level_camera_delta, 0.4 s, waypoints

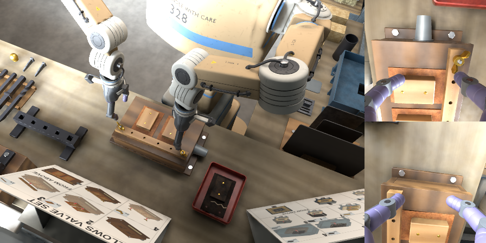R -169 861 527, 0 100 1, 32 -1 95, 56, tips 0 -36 146, 0 36 147. L 33 863 438, 0 100 0, -32 0 -95, 66, tips 0 47 146, 0 -36 147. Base. Camera 984, 3 87 49, 100 -4 0

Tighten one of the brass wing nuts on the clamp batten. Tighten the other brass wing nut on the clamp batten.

R501495474499419500478t500513499i500483498 L501493474500416499486t500495500i500510500 B500500500
